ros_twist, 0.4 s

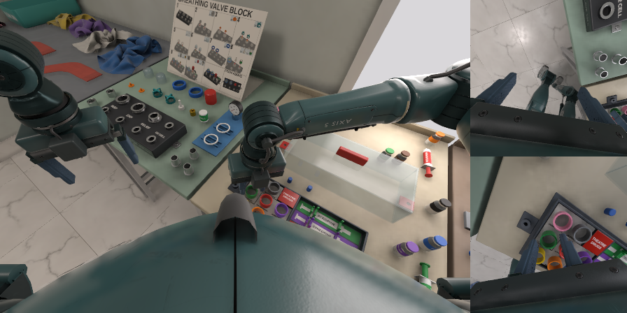R 335 -42 894, 1 1 -100, 19 -98 -1, 39. L 325 269 998, -1 1 -100, 41 -91 -1, 110. Base. Head 0 52. Camera 105 0 1314, 62 0 -79, 0 -100 0

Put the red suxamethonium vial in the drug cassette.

right_twist: {linear: {x: 0.160, y: -0.001, z: 0.079}, angular: {x: -0.02, y: 0.00, z: 0.57}}
right_gripper: {position: 0.042}
left_twist: {linear: {x: 0.000, y: 0.000, z: 0.000}, angular: {x: 0.00, y: 0.00, z: 0.00}}
left_gripper: {position: 0.110}
cmd_vel: {linear: {x: 0.000, y: 0.000}, angular: {z: 0.000}}
head: {pan: 0.00, tilt: 0.00}
